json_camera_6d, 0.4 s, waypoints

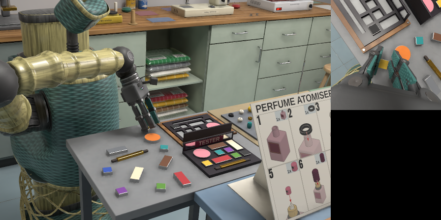R -54 40 1347, 40 89 23, -34 38 -86, 25. Camera 641, 5 -91 -42
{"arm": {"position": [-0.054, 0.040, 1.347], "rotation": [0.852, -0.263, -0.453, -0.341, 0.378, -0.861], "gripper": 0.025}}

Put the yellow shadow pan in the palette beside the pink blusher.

{"arm": {"position": [-0.006, 0.011, 1.357], "rotation": [0.889, -0.352, -0.294, -0.146, 0.389, -0.909], "gripper": 0.024}}
